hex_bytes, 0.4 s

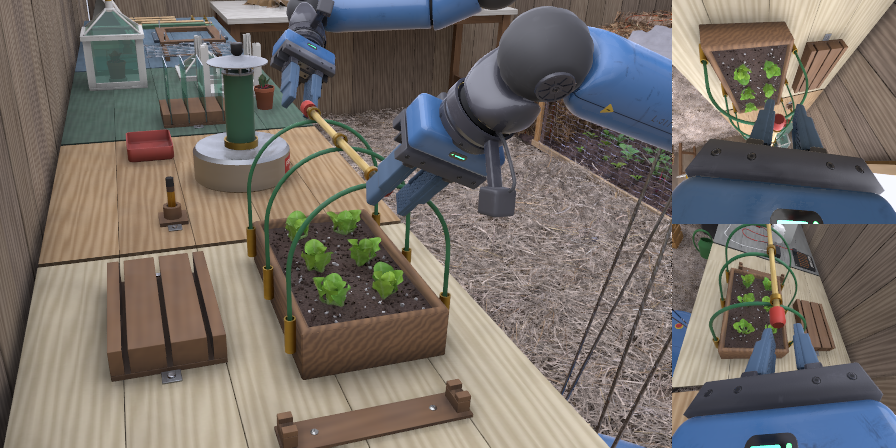R -53 279 1029, -3 49 -87, -83 -50 -25, 28. L 62 276 658, -49 75 45, -87 -42 -26, 28. Base. Camera 522, 1 43 90, 100 -1 0

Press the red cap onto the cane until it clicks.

851887872800800800B3C79189084C800800800B47800800800
